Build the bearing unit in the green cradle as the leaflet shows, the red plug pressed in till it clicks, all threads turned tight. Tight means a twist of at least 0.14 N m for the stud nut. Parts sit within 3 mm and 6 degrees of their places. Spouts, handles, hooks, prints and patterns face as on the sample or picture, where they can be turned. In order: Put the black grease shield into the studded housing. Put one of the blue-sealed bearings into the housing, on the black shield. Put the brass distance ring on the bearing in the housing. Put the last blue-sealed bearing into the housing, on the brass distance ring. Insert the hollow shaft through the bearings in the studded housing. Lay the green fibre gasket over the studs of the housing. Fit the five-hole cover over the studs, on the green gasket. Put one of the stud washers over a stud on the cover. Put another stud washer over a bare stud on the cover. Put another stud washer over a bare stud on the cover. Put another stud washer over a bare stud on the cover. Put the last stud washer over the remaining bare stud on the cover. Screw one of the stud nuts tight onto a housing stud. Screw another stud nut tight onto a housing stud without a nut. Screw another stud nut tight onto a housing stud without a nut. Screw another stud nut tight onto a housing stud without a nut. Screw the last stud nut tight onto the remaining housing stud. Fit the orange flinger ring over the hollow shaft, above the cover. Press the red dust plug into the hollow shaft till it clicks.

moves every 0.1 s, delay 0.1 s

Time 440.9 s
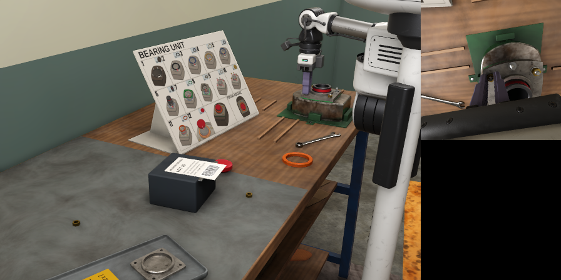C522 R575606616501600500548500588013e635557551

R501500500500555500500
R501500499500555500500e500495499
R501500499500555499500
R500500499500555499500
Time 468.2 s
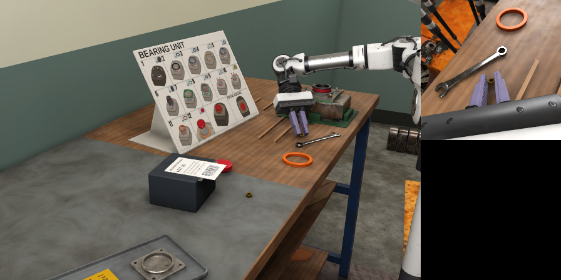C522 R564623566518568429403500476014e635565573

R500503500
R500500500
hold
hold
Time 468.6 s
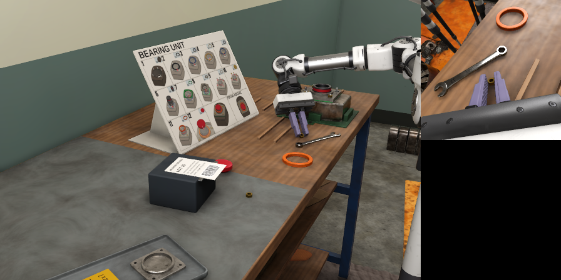C522 R564624567517568429403500476014e635566573

hold
hold
hold
hold
R500500500500500500510
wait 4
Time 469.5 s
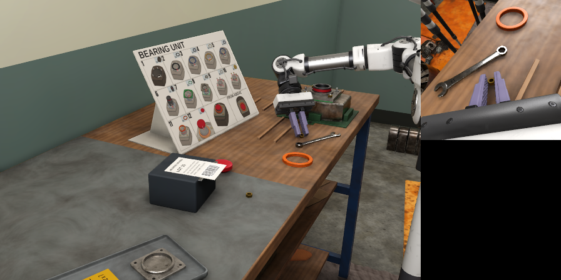C522 R564624566517568429403500476015e635566573

hold
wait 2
R500498501502500501500
R500496501505500502500
R500494501509498504500
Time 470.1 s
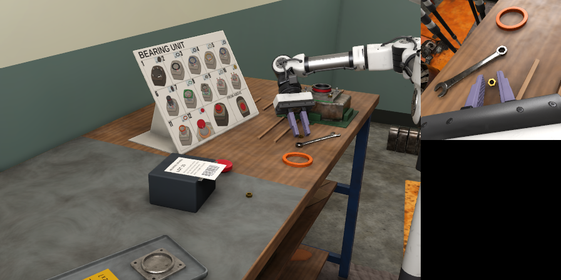C522 R564623567517569429403500476024e635565573

R500495501511496506500
R500496501513494508500
R500498501514492509500
R500498501514491509500
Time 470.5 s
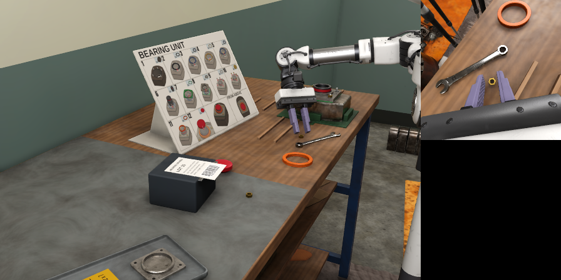C522 R564621567514579441404496472024e639561571

R500499501514491509500
R499499502514491509500
R500499502514490508500e511487494
R500499501514490507500
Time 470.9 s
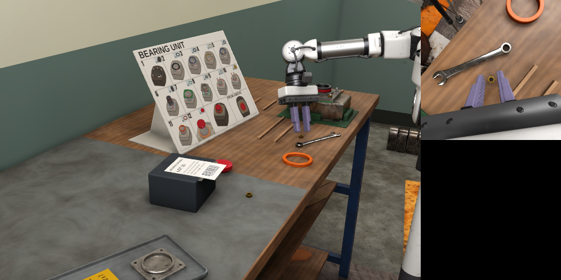C522 R564621568510591459410491458024e645557569

R500499501514489507500
R499498502514489506500
R500498502514489506500
R500498501514490505500
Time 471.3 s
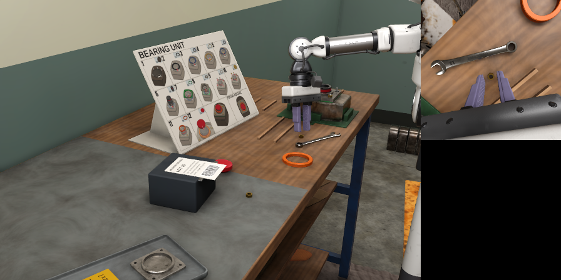C522 R563620568505598479418492444024e649552567

R500498501513491504500
R499498501510493503500
R500499501507495502500
hold
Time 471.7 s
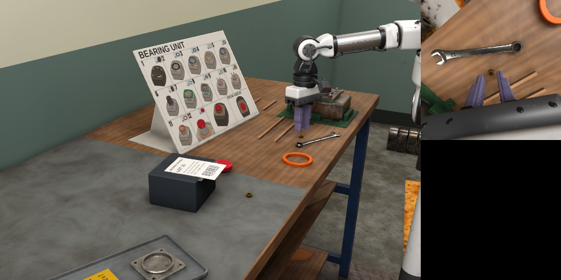C522 R563619569501600497426499433024e652549565

hold
hold
R499506500500500500500
R499512499
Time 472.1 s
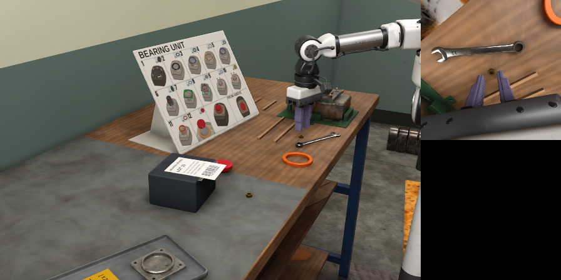C522 R563619569500600500427500431024e653549564

R499515499
R500513500
R500508500
hold
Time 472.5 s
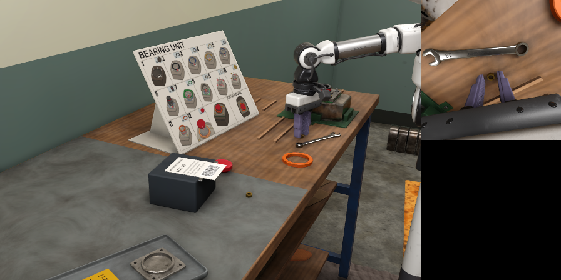C522 R563625569500600500427500431024e652551565

hold
R500500500500500500485
hold
hold
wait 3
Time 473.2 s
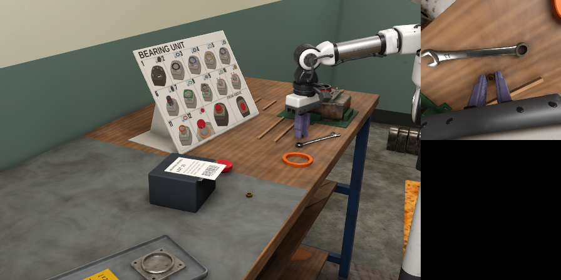C522 R563625569500600500427500431013e652551565

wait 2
R500493501
R502485503500501500500
R506476509500504500500
R512472516500508500500
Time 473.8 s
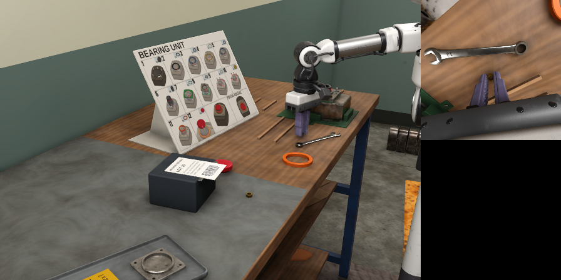C522 R563622569500600500427500432012e652550565

R517467526500512500500
R521466532500515500500
R524465536500517500500
R525466537500518500500e513493490
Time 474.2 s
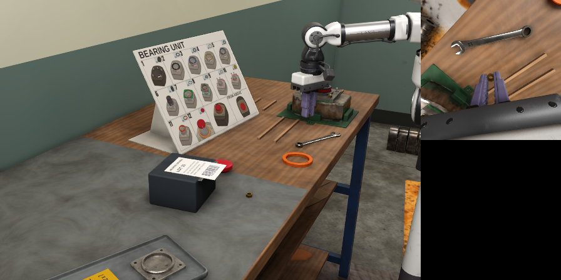C522 R569610578500600500418500443012e658545561

R526470539500518500500e511504495
R527476540500518500500
R528482543500518500500
R529486545500518499500
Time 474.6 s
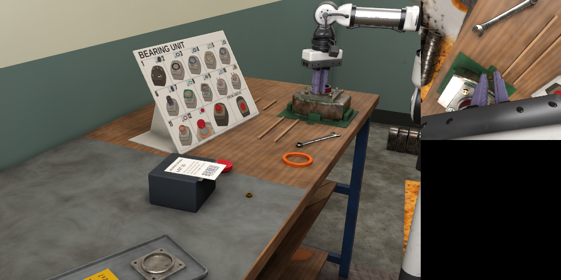C522 R580598594499600499406499466012e663544558

R530493546500517499500
R531498546501517500500
R530502544501517500500
R528505541501516500500
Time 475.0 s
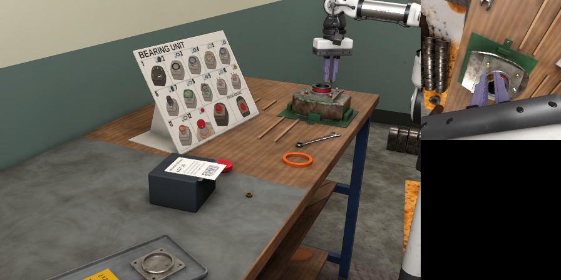C522 R592594612500600499401500489012e663544557

R520508531500512500500
R512508520500507500500
R505505509501503499500
R502502503
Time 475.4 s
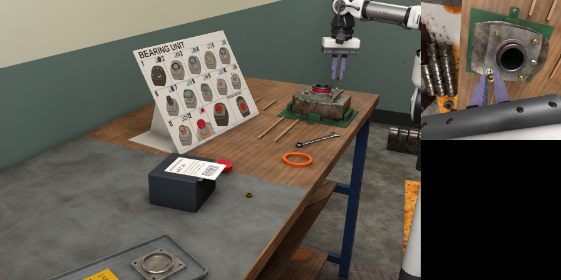C522 R601597625499600499400499507012e662547559

hold
hold
R500501499
R501503498
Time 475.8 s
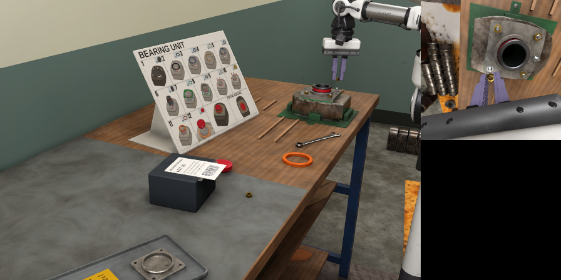C522 R601597626500600500400500508012e661547559

R501505498
R501506499
R500506500
R500506500
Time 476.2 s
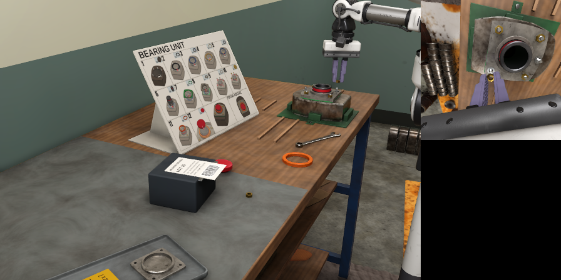C522 R601599625500600500400500508012e662548559

R500506500
R500507500
R500507500
R500506500
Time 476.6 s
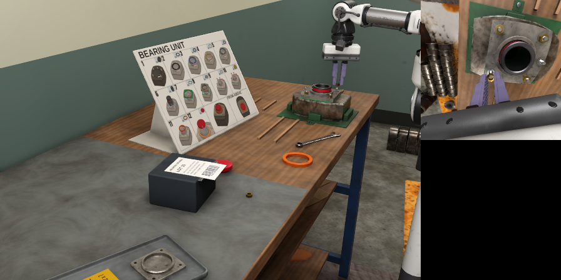C522 R601602625500600500400500508012e663548559

R500505500
R500504500
R500504500
R500504500
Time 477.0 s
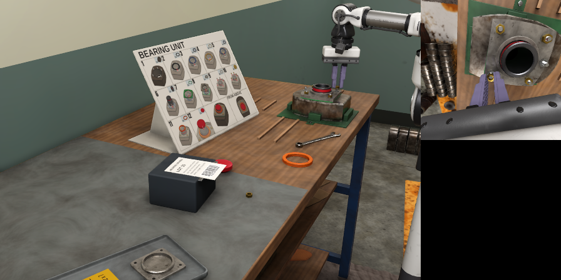C522 R601604625500600500400500508012e663549559

R500504500
R500504500
R500504500
R500505500
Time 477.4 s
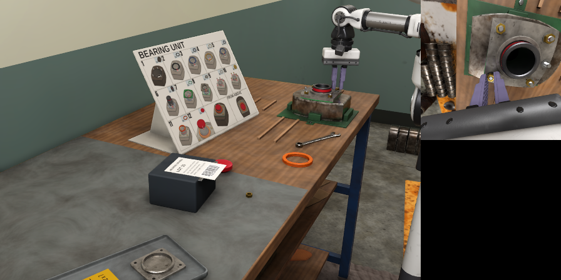C522 R601605625500600500400500508012e663550559

hold
R500501500
hold
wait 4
R500501500500523499500
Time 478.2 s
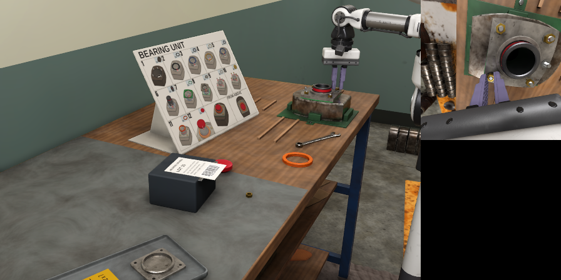C522 R601605625500600500400500508012e663550559

R500501500500545499500
R500501500500558500500
R500501500500558500500
R500501500500559500500
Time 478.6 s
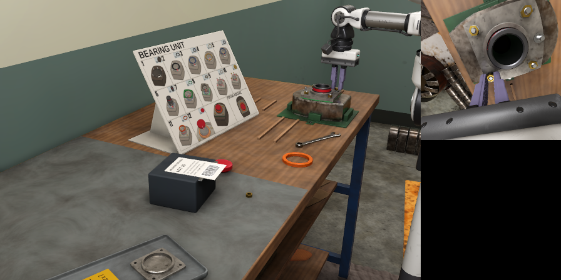C522 R602605625501600500422501562012e663548559

R500501500500559500500
R500501500500559500500
R500501500500559500500
R500501500500558500500e500498499
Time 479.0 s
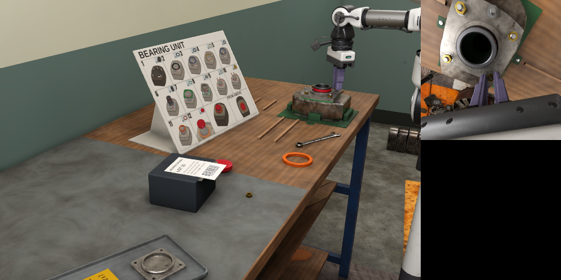C522 R602605625501600500491500600012e662544558

R500501500500558500500e501501500
R500501500500559500500
R500501500500559500500e500499500
R500501500500559499500e500503501
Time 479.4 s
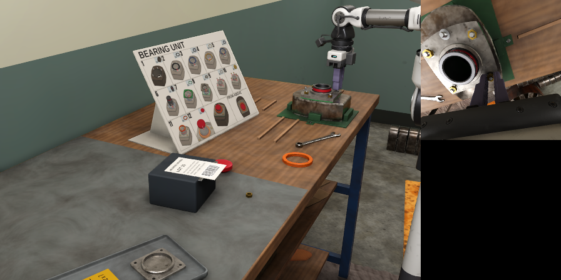C522 R602605625500600500573500568012e661542558

R500501500500559499500
R500501500500559500500e499496499
R500501500500558500500e501502500
R500501500500558500500
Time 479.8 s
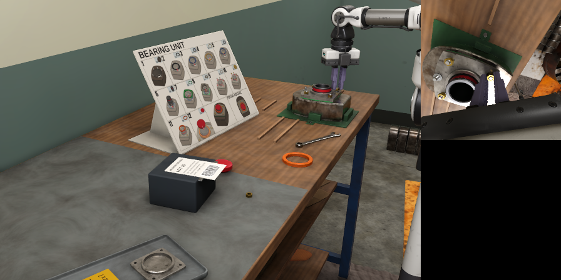C522 R601605625500600500600500504012e661542558

R500501500500559500500e500499500
R500501500500559499500e501504501
R500501500500559500500
R500501500500559500500
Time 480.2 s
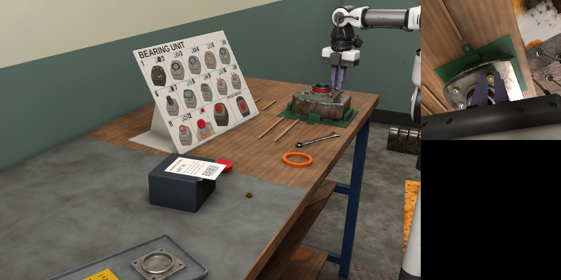C522 R601605625501600500572499430012e661543558

R500501500500559500500e500501500
R501501500500558500500
R501501500500555500510e500500500
R501501500500536500503
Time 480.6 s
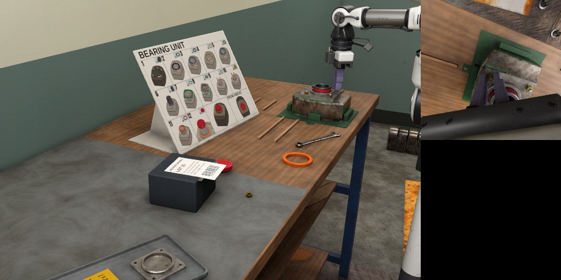C522 R601605625500600500499500400012e661543558

R500501500500515500500
R500500500500503500500
hold
hold
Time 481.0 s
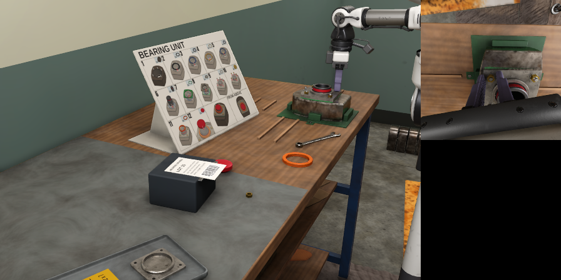C522 R602606625501600500476500403015e661542557

hold
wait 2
R500497500500500500504
R500495500500496500500
R500495500500479500500
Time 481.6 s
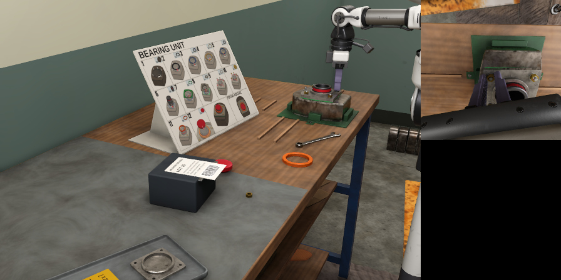C522 R602605625501600500477500403015e661542557

R500498500500459500500
R500500500500448500500
R500501500500445500500
R500501500500445500500
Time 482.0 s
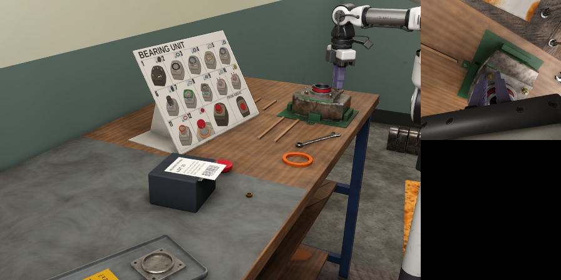C522 R602604625500600500531500405015e662544558

R501500500500445499500
R500500500500445500500
R500500500500445500500
R500500500500445500500
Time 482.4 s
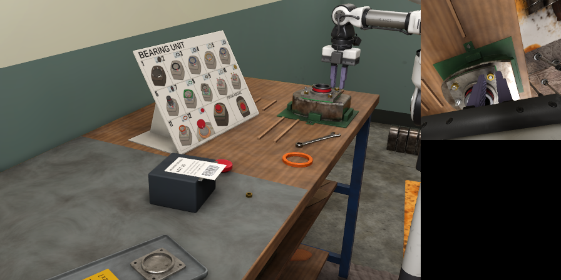C522 R602604625501600500588500453019e663547559

R500500500500445500500
R500500500500445500500
R500500500500445500500
R500500500500445500500
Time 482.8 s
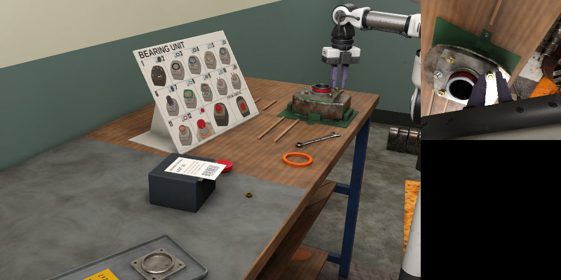C522 R602604625500600500596500527019e663551559

R500500500500445500500
R499500500500445500500
R500501500500445500500
R500500500500445500500
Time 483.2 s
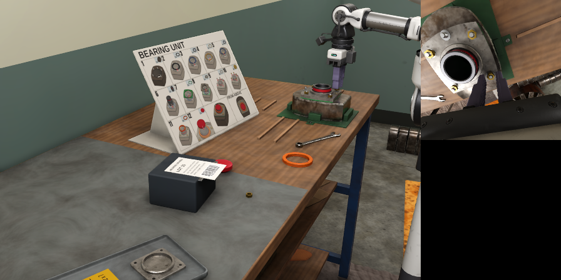C522 R602604625500600500551500586019e664554560

R500500500500445500500
R500500500500445500500
R500500500500445500500
R500500500500445500500
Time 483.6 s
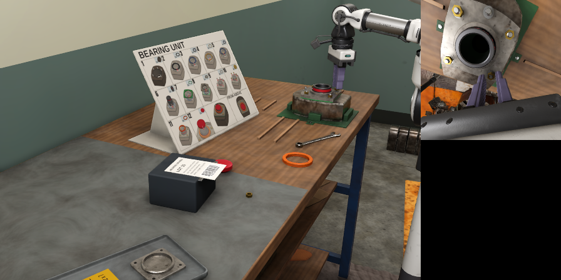C522 R602604625500600500478500598019e664556560

R500500500500448500500
R500503500500466500500
R500505500500485500500
hold
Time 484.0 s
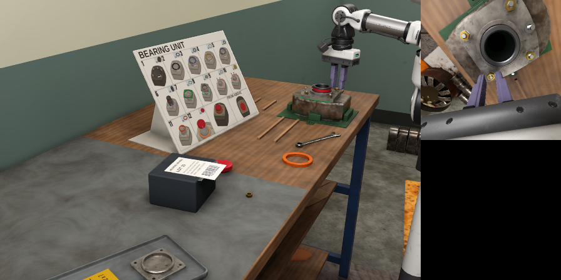C522 R602605625500600500428500569019e664558561

hold
hold
R500500500500501499491
hold
R500500500500500500500
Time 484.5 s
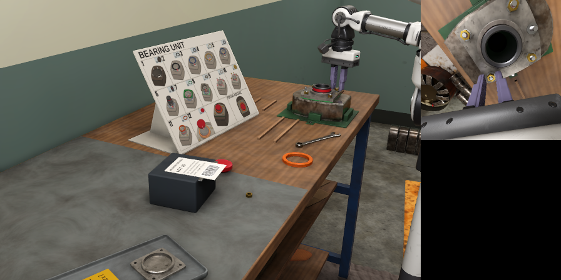C522 R602605625501600500427500569019e664558561

hold
hold
hold
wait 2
R500500500500521500500
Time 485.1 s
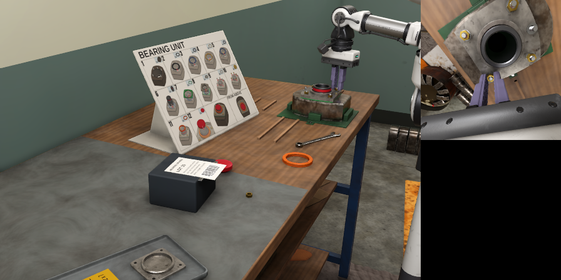C522 R602605625501600500427500569013e664558561

R500500500500543500500
R500500500500555500500
R500500500500555500500
R500500500500555500500
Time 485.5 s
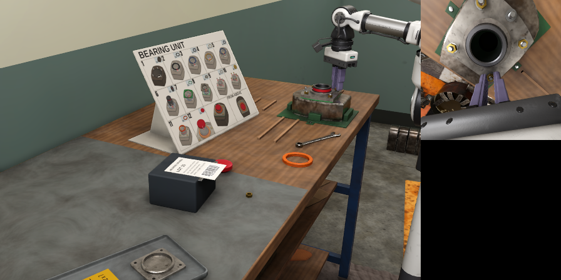C522 R602605625501600500466500594013e664557561

R501500500500555500500
R501500500500555500500e501498499
R500500500500555500500
R500500500500555500500
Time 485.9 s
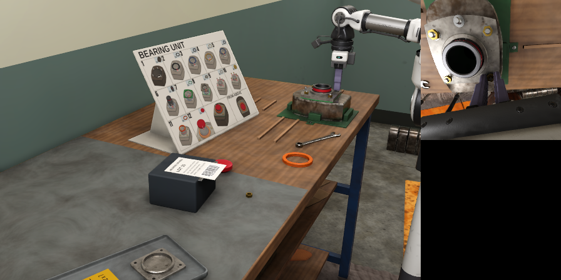C522 R601605625500600500540500592013e664555560

R500500500500555499500
R500500500500555499500
R501500500500555500500
R501500500500555500500
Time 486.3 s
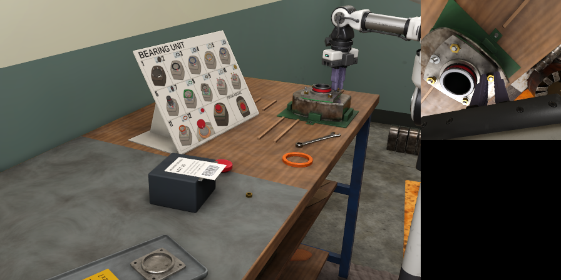C522 R602605625501600500595499530013e663552560

R500500500500555500500
R500500500500555499500
R500500500500555500500
R501500500500555500500
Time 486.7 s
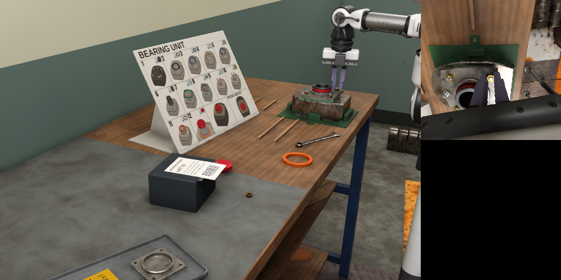C522 R601605625500600500594499465013e663549559

R501500500500555500500
R501500500500555499500e498494499
R500500500500555499500
R500500500500555499500
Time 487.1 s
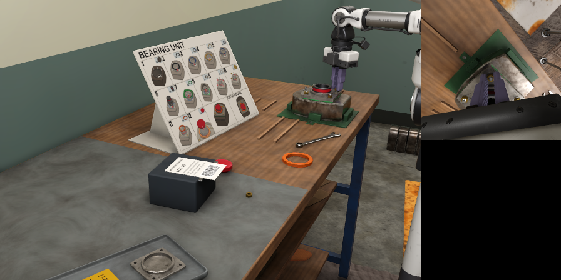C522 R601605625500600500544500410013e662546558

R500500500500552500503
R501500500500534500500
R501500500500514500500
hold
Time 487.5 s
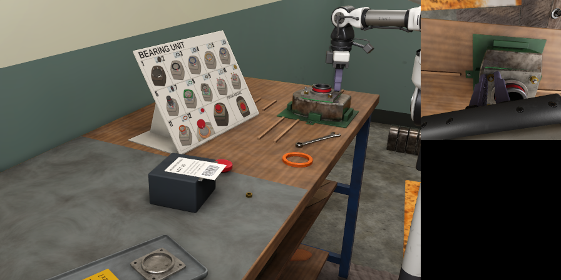C522 R602605625501600500479500402016e661543558

R499500500500500500500
hold
R500500500
hold
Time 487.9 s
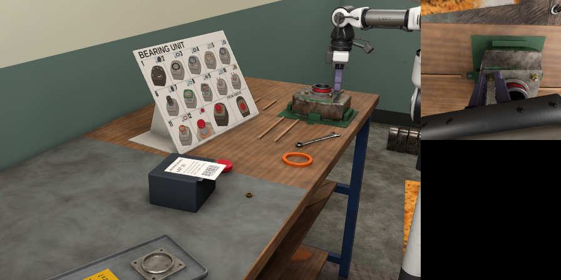C522 R602605625501600500477500403016e661543558

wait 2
R500497500500500500503
R500495500500497500500
R500495500500479500500
R500498500500459500500
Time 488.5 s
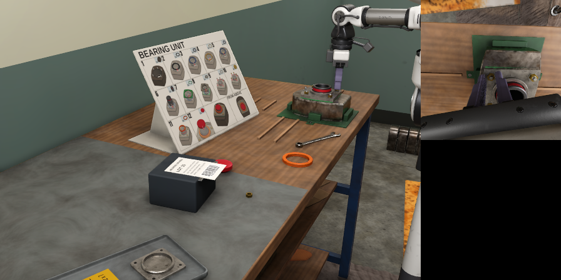C522 R602604625501600500480500402019e661542558

R500500500500447500500
R499501500500445500500
R500500500500445500500
R499500500500445500500
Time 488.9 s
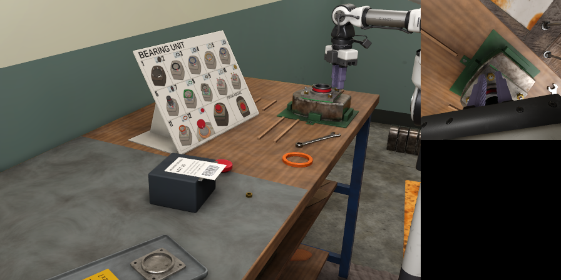C522 R602604625500600500557500418019e662546559

R500500500500445500500
R500500500500445500500
R500500500500445500500
R500500500500445500500
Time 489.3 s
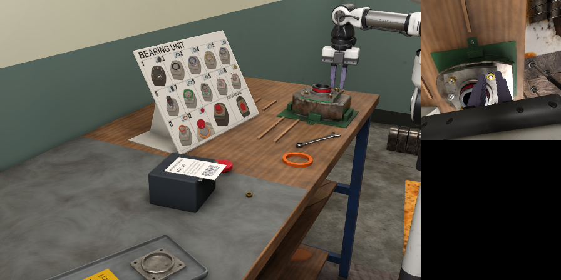C522 R602604625501600500596499471019e663549559

R500500500500445500500
R500500500500445500500
R500500500500445500500
R500500500500445500500
